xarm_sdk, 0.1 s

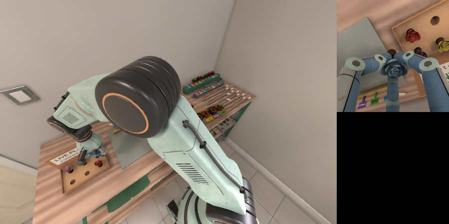R 420 314 1000, 1 2 -100, 80 60 2, 6, tips 0 -11 146, 9 5 146, -10 6 146. Base. Head -33 46. Camera 39 166 1535, 58 -38 -72, -55 -84 0
arm.set_servo_cartesian([420.0, 313.6, 1000.5, 179.0, -0.5, 126.6])
arm.set_gripper_position(35)
arm.move_thumb(0.0, -10.6, 145.9)
arm.move_index(9.2, 5.0, 145.7)
arm.move_middle(-10.0, 5.9, 145.8)
base.move(0.0, 0.0, 0.0)
head.move(-33.3, 46.2)

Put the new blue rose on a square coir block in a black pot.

arm.set_servo_cartesian([415.8, 260.0, 1003.5, 179.0, -0.5, 127.6])
arm.set_gripper_position(0)
arm.move_thumb(0.0, -8.8, 145.0)
arm.move_index(5.4, 3.1, 143.7)
arm.move_middle(-6.4, 3.3, 144.0)
base.move(-0.1, 0.0, 0.0)
